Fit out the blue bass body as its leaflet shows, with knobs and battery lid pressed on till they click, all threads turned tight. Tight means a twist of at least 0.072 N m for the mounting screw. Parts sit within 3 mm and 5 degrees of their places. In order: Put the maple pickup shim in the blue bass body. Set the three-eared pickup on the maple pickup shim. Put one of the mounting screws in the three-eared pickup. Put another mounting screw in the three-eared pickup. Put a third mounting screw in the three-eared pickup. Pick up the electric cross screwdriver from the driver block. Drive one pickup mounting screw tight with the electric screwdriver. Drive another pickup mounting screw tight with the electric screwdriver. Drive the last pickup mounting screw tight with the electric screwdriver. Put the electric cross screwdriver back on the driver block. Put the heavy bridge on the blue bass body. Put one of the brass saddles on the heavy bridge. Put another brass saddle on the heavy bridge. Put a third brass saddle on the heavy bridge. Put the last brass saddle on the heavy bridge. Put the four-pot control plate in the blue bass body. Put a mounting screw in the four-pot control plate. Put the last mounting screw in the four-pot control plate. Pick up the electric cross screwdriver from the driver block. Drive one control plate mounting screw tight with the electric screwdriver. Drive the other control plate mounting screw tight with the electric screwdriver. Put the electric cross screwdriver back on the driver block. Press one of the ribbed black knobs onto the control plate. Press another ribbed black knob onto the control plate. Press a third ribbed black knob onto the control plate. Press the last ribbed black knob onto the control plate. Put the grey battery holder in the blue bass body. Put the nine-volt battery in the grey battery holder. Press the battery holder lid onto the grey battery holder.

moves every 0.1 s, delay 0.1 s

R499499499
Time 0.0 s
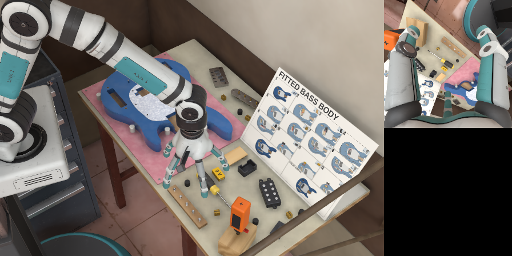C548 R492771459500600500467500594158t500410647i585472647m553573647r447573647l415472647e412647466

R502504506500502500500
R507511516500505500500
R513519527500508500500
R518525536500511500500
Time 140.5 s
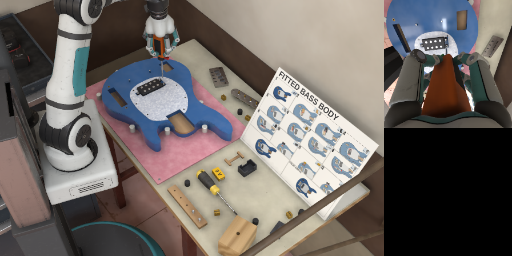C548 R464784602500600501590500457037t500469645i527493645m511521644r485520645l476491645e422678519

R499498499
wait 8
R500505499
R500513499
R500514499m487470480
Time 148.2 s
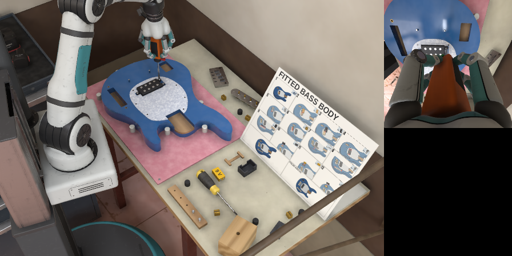C548 R460791609500600501595500470036t500469645i526493645m510521644r486520645l475492645e423681525

hold
hold
R499504498
hold
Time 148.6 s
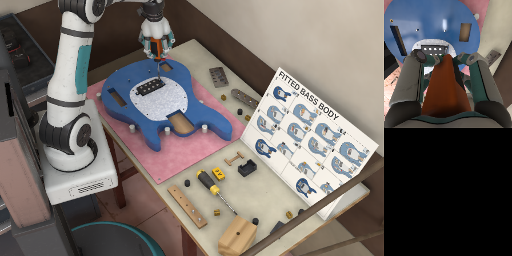C548 R460791609500600501595500470036t500469645i526493645m510521644r486520645l475492645e423681525

hold
hold
hold
hold
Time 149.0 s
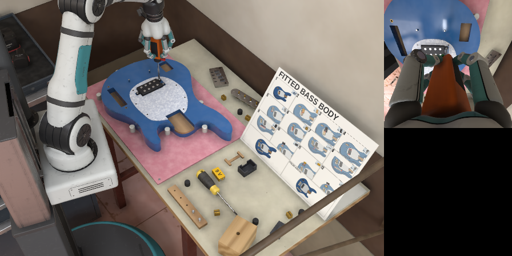C548 R460791609500600501595500470036t500469645i526493645m510521644r486520645l475492645e423681525

hold
hold
R499504498
hold
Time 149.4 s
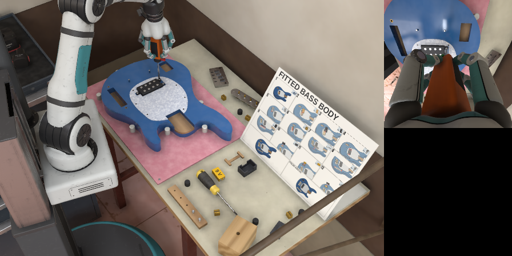C548 R460791609500600501595500470036t500469645i526493645m510521644r486520645l475492645e423681525

hold
hold
Rr520466470l540511469
hold
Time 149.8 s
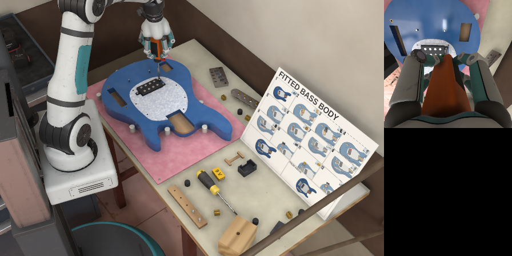C548 R460791609500600501595500470036t500469645i526493645m510521644r486520645l475491645e423681525

hold
hold
hold
R499504499
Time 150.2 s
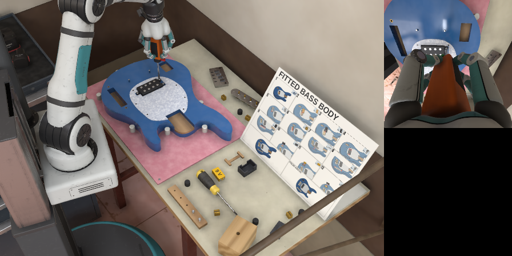C548 R460791609500600501595500470036t500469645i526493645m510521644r486520645l475491645e423681525

hold
hold
hold
hold
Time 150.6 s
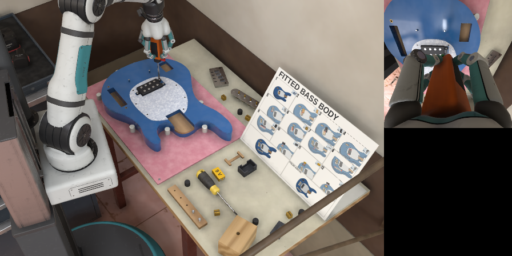C548 R460791609500600500595500470036t500469645i526493645m510521644r486520645l475491645e423682526

hold
hold
R499504498
hold
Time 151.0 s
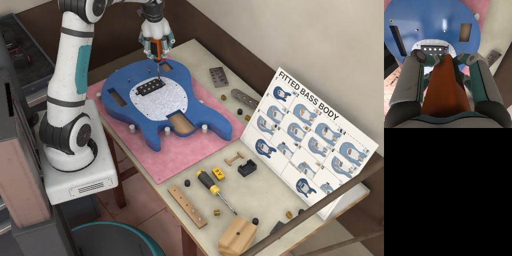C548 R460791609500600500595500470036t500469645i526493645m510521644r486520645l475491645e423682526

hold
hold
hold
hold
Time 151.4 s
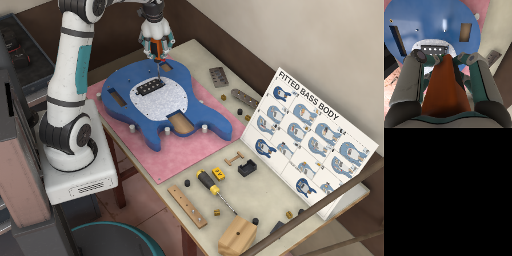C548 R459792609500600500595500470036t500469645i526493645m510521644r486520645l475491645e423682526

Rt500532481m483467473r519466471l540512469
hold
hold
hold
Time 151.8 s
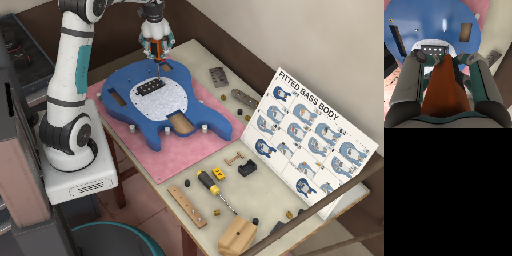C548 R460792609500600500595500470036t500469645i526493645m510521644r486520645l475491645e423682526

hold
R499503498
hold
Ri460515468r517463470l540508470
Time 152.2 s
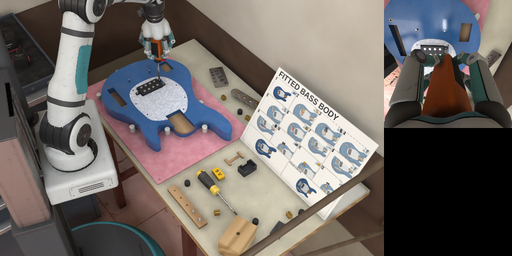C548 R460792609500600501596500471036t500470645i527491645m513520644r488521645l476494644e423682526

R498503499m479469472r515462470l540506470
hold
Ri460518467m476470471r512461470l540504470
hold
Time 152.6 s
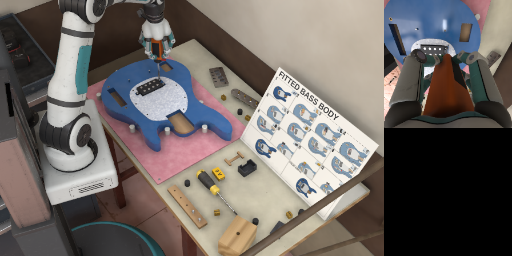C548 R460792609500600501596500472037t500470645i527490646m514519644r490522644l476495644e423682526

Ri460519467l540503470
hold
hold
Ri460519467m476471472r512461470l540502470
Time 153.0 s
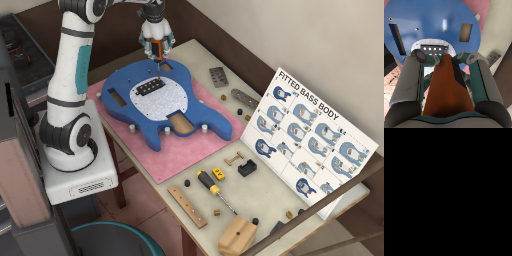C548 R460792609500600501596500472037t500470645i527491646m514520644r489522645l476494644e423682526

hold
hold
Rt501532481i460519467r511461470
hold
hold
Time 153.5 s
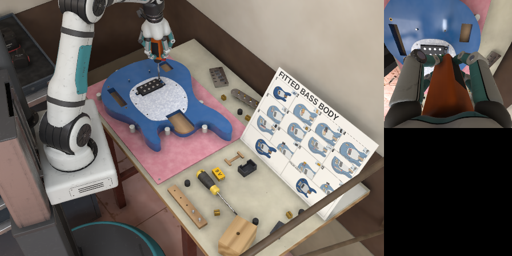C548 R460792609500600501596500472036t500470645i527492646m513520644r489521645l476493644e423682526

R499502498500500500500
R499501498500497500500t501532481i461520467m477471472r511460470l541502470
R499500498500494500500
R499500498500494500500
